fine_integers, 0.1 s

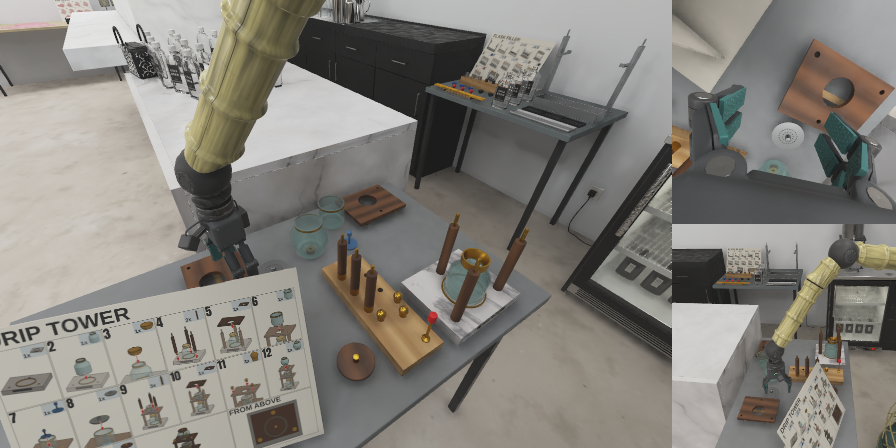R 891 -205 895, 0 -1 -100, 95 -32 0, 95. Camera 480 78 1382, 39 -67 -64, -87 -50 0
89100,-20509,89519,25459,18349,-112,9542

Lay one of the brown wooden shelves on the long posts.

92336,-18006,86754,26332,16884,-30,9542
